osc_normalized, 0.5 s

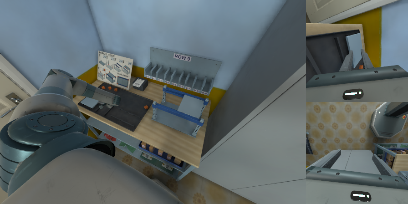R 360 -494 1042, 0 0 -100, 0 100 0, 128. L 387 803 856, -10 89 -45, -5 44 89, 32. Base. Head 34 49. Camera 118 45 1574, 54 37 -75, 56 -83 0

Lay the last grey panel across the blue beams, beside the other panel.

[0.000, 0.000, 0.000, 0.000, 0.000, 0.000, -1.00, -0.009, 0.007, -0.009, 0.003, 0.000, 0.019, 0.50, 0.000, 0.000, 0.000, 0.000, 0.000]
